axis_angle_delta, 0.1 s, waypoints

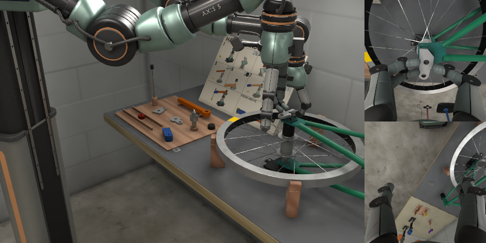R 619 -137 1159, 0 0 -100, 0 100 0, 126, tips 0 -75 146, 12 74 147, -12 74 147. L 637 211 991, 1 0 -100, 81 -58 0, 20, tips 0 20 130, 12 -16 131, -12 -17 131. Base. Camera 681 -831 1461, -29 85 -44, 95 32 -2

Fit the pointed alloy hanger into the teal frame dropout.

right position: -0.1 0.1 0.0
left position: 0.0 0.0 -1.4; rotation: -0.93 0.09 0.37 0.3; gripper: 0.6; thumb: 0.0 -0.5 -0.2; index: 0.0 0.4 -0.2; middle: 0.0 0.4 -0.2
base: 0.0 0.0 0.0
